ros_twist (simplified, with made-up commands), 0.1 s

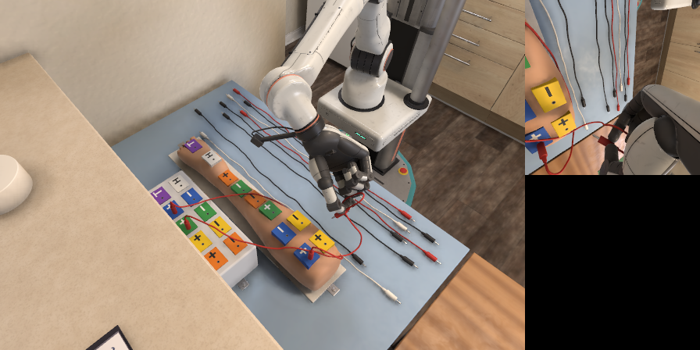R 620 356 199, 38 80 -47, -81 3 -59, 0, tips 23 50 155, 26 75 158, 9 62 95, -14 59 85, -30 57 77. Base. Camera 1013 553 860, -39 -48 -79, -74 67 -3

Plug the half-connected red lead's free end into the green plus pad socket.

twist: {linear: {x: 0.089, y: -0.166, z: 0.058}, angular: {x: 0.72, y: 0.39, z: -0.95}}
gripper: {position: 0.000}
thumb: {thumb_x: 0.000, thumb_y: 0.011, thumb_z: -0.005}
index: {index_x: 0.000, index_y: 0.000, index_z: 0.000}
middle: {middle_x: 0.001, middle_y: 0.000, middle_z: -0.011}
ring: {ring_x: 0.000, ring_y: 0.000, ring_z: 0.000}
little: {little_x: -0.003, little_y: 0.006, little_z: -0.010}
cmd_vel: {linear: {x: 0.000, y: 0.000}, angular: {z: 0.00}}
